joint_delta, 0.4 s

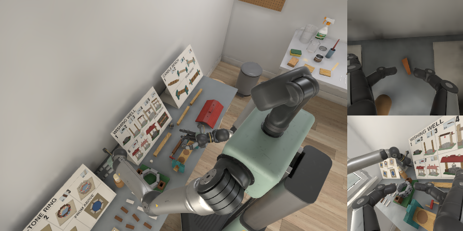R joints 32 48 -108 114 46 -2 152, 397 -2 221, 64 75 -13, 63 -62 -47, 33, tips 0 -26 129, 23 102 129, 0 25 131, -23 103 129. L joints 29 22 -28 58 -27 -51 141, 679 306 41, 41 10 -91, 7 -99 -8, 32, tips 0 26 129, 23 -100 131, 0 -24 131, -23 -103 129. Torso joints 903. Base. Camera 53 486 1295, 38 -45 -81, -76 -65 1

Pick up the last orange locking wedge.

R500500500500500500500501t500500500i500500500m500500500r500500500 L506492489469520521486501t500500500i500497497m500500500r500501501 B500500500
